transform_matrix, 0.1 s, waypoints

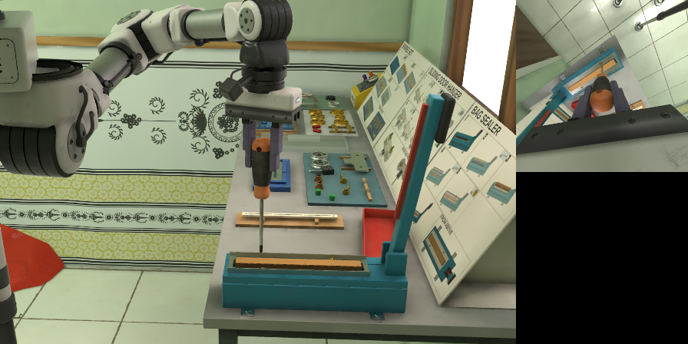R 571 -18 1085, -1 0 -100, -79 61 0, 31. Base. Camera 311 -921 1423, 25 90 -36, 96 -27 1
matrix: -0.608 -0.794 -0.007 0.571 -0.794 0.609 -0.004 -0.018 0.007 0.003 -1.000 1.085; gripper: 0.031
base: 0.000 0.000 0.000

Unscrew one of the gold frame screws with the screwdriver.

matrix: -0.974 -0.228 -0.006 0.570 -0.228 0.974 -0.004 -0.020 0.006 -0.003 -1.000 1.083; gripper: 0.022
